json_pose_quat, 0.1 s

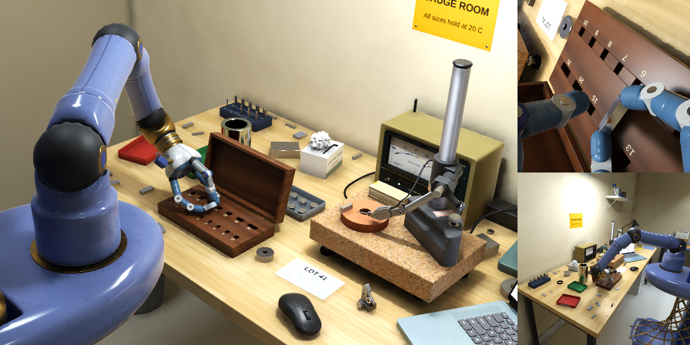R 485 145 53, 0 -82 -57, 0 57 -82, 33, tips 0 -22 145, 23 11 146, -24 11 146. Base. Camera -498 -943 942, 63 60 -48, 70 -71 3
{"arm": {"position": [0.485, 0.145, 0.053], "rotation": [0.001, -0.001, 0.886, -0.463], "gripper": 0.033, "thumb": [0.000, -0.022, 0.145], "index": [0.023, 0.011, 0.146], "middle": [-0.024, 0.011, 0.146]}, "base": [0.000, 0.000, 0.000]}

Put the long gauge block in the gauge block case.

{"arm": {"position": [0.486, 0.146, 0.051], "rotation": [0.003, -0.004, 0.886, -0.463], "gripper": 0.032, "thumb": [0.000, -0.026, 0.145], "index": [0.022, 0.013, 0.145], "middle": [-0.021, 0.012, 0.145]}}
